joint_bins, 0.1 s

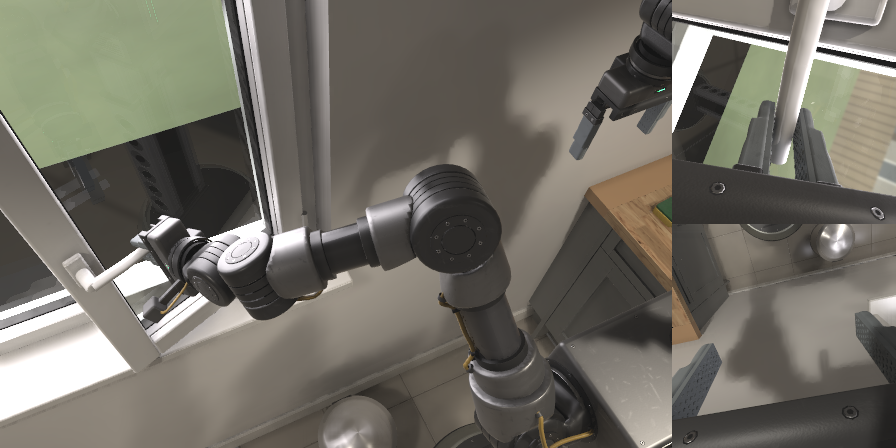R joints 164 -1 -122 65 40 110 -85, 314 17 1619, 0 0 -100, 0 100 0, 110. L joints 151 6 109 99 42 -5 87, 514 680 1465, 73 47 -50, 48 17 86, 16. Torso joints 868. Camera -38 602 2220, 51 -23 -83, -41 -91 0

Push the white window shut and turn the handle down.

128 128 128 129 128 128 128 255 126 137 132 111 134 134 127 0 128
